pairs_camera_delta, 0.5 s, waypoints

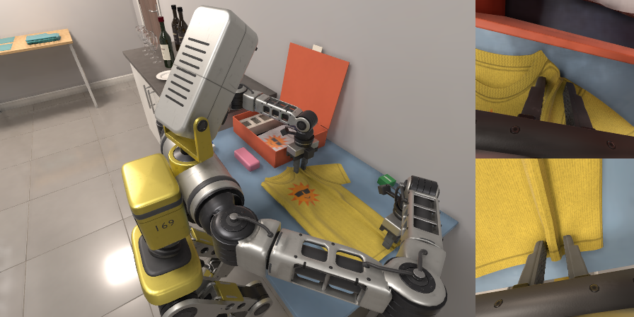R 440 238 745, 5 78 63, 86 -35 37, 25. L 240 37 1005, 5 78 62, 86 -35 37, 26. Base. Camera 687, -4 -78 -63

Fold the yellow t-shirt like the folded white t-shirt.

R: position x=-8 y=+6 z=+0 rotation rx=+0.1 ry=+0.0 rz=+0.0 grip=-12 | L: position x=-8 y=+6 z=+0 rotation rx=+0.7 ry=+0.1 rz=-0.2 grip=-12 | base forward=+0 left=+0 turn_left=+0.0
